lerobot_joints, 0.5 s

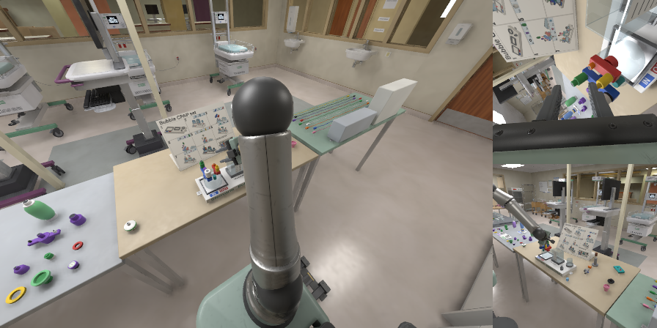R joints 11 21 -22 121 86 60 -24, 549 -92 207, 65 53 -54, -60 -7 -80, 39. Torso joints 490. Base. Camera 2 107 705, 61 -38 -69, -52 -85 0
{"j1.pos": 11.4, "j2.pos": 21.2, "j3.pos": -21.7, "j4.pos": 121.3, "j5.pos": 86.4, "j6.pos": 59.7, "j7.pos": -24.2, "grip.pos": 35, "t1.pos": 489.8, "forward.pos": 0.0, "left.pos": 0.0, "turn_left.pos": 0.0}

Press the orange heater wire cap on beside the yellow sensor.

{"j1.pos": 9.8, "j2.pos": 25.9, "j3.pos": -21.2, "j4.pos": 109.4, "j5.pos": 74.7, "j6.pos": 59.0, "j7.pos": -38.2, "grip.pos": 35, "t1.pos": 489.8, "forward.pos": 0.0, "left.pos": -0.1, "turn_left.pos": 0.0}
